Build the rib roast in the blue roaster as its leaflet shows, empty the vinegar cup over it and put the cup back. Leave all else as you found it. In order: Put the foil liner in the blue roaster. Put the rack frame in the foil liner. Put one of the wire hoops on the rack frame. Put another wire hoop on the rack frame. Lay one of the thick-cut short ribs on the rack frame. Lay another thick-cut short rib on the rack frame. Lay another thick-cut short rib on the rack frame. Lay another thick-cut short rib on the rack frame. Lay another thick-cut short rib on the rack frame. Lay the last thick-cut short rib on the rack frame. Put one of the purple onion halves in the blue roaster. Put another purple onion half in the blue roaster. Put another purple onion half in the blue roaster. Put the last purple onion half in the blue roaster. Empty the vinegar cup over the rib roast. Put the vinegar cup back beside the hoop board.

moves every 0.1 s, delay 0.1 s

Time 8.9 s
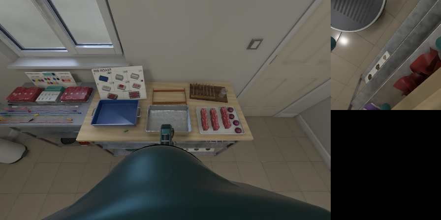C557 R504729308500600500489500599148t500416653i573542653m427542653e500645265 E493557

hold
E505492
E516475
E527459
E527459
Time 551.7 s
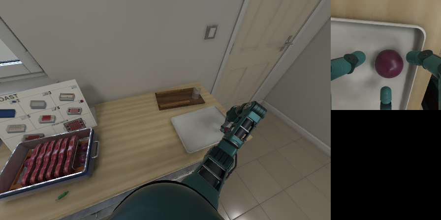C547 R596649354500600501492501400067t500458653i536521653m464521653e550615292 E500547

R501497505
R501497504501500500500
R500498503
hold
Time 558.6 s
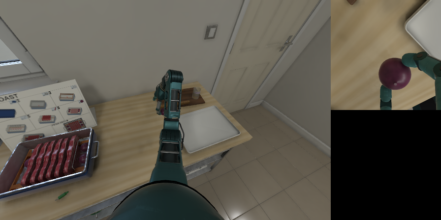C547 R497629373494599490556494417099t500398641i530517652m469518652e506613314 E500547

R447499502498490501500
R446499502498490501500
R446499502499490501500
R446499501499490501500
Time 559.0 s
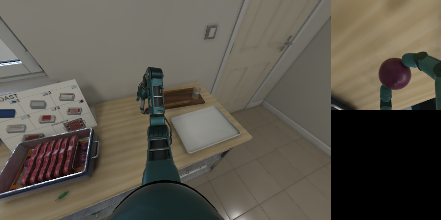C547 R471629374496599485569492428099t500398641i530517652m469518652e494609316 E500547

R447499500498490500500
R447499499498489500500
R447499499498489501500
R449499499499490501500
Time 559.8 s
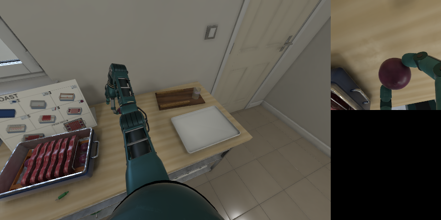C547 R431628373501598479586488450099t500398641i530517652m469518652e470592319 E500547

hold
hold
hold
hold
B499500502
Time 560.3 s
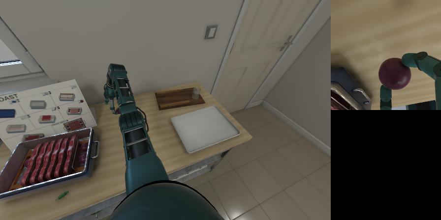C547 R431628373500598479586489449099t500398641i530517652m469518652e470592319 E500547

B498500508
B496500517
B494500527
R498500499 B492500536
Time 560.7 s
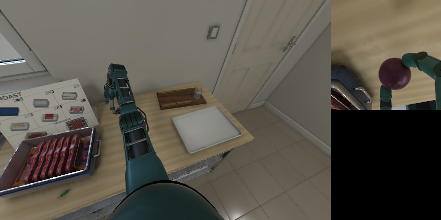C547 R431628373500598479586489449099t500398641i530517652m469518652e469592318 E500547

B489500544
B487499551
B486499558
R499499499 B485499564
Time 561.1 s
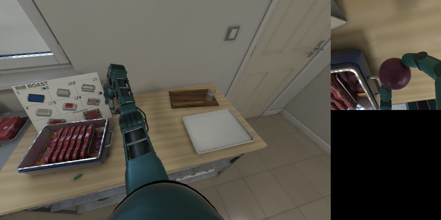C547 R431628373500598479586489449099t500398641i530517652m469518652e470592318 E500547

B483499569
R499499499500499500500 B482499574
B481499577
R500499499 B480498581
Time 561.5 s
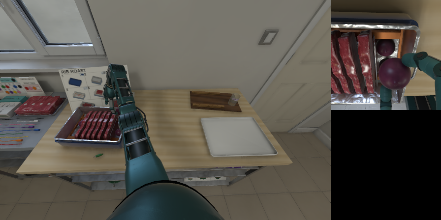C547 R430628373500598479586489450099t500398641i530517652m469518652e469592318 E500547

B480498583
B480498583
B480498581
B480498581
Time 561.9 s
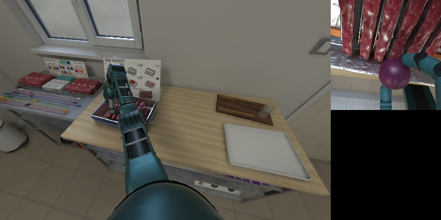C547 R430628373501598479586489450099t500398641i530517652m469518652e470592319 E500547

B481498578
B482499575
B482499571
B484499566
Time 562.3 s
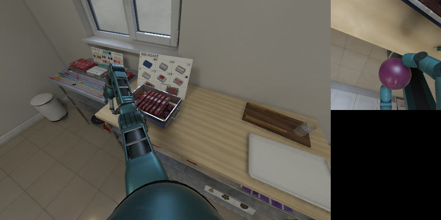C547 R430628373501598479586489450099t500398641i530517652m469518652e469592319 E500547

B485499560
B487499554
R501500501 B489499547
B491499538
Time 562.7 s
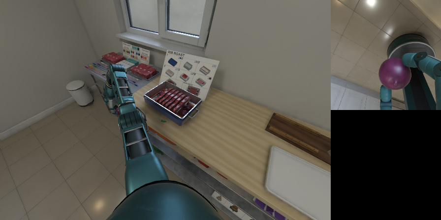C547 R430628373501598479586489450099t500398641i530517652m469518652e469592319 E500547

R502500501 B493499530
B495499521
B497499512
R501500501500501500500
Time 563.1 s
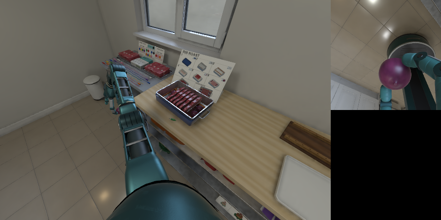C547 R431628373501598479586489450099t500398641i530517652m469518652e470592319 E500547

hold
R501500501
hold
hold
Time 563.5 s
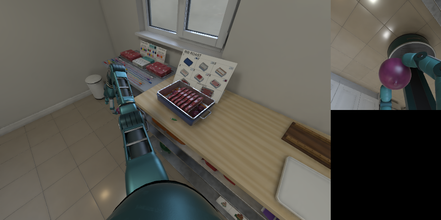C547 R431628373500598479586489449099t500398641i530517652m469518652e469592318 E500547

B500500500
B506500501
B519500503
B534500506
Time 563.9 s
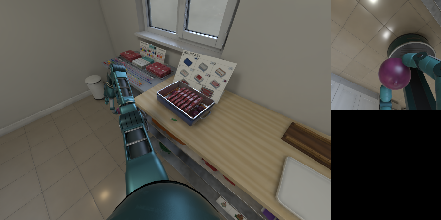C547 R431628374500598480586489449099t500398641i530517652m469518652e469592319 E500547

B546501511
B555501513
B558501511
B556501509
